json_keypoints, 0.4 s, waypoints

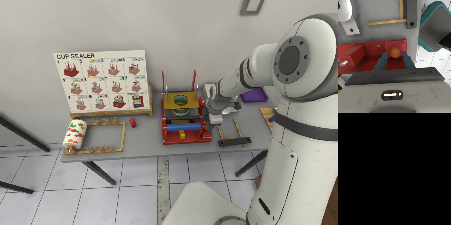R 416 277 104, 1 1 -100, -77 -64 -1, 44. Base. Head 36 53. Camera -17 194 736, 48 35 -80, 59 -81 0
{"arm": {"points": [415.2, 275.5, 223.9, 440.2, 297.3, 104.2, 391.4, 256.4, 103.5]}, "base": [0.0, 0.0, 0.000], "head": [0.633, 0.933]}

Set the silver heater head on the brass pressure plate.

{"arm": {"points": [575.0, 264.7, 223.1, 599.3, 288.4, 103.7, 551.9, 245.9, 102.6]}, "base": [-0.2, 0.0, 0.000]}
